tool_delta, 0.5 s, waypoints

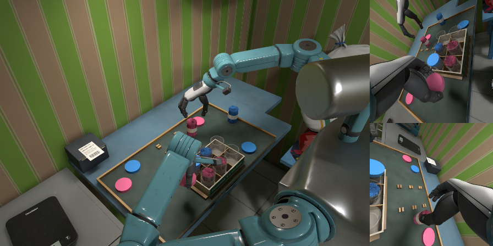R 24 666 854, 0 100 -1, -100 0 -3, 52, tips 15 13 124, 21 81 126, 4 80 125. L -5 685 559, 1 99 -12, 9 -12 -99, 52, tips 15 -13 124, 21 -80 125, 4 -80 125. Base. Camera 824, -1 64 77, 100 2 0

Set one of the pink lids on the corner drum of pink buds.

R459509522499500500500t500500500i500500500m500500500 L574446490489500507486t501487499i500509499m501504499 B500501500
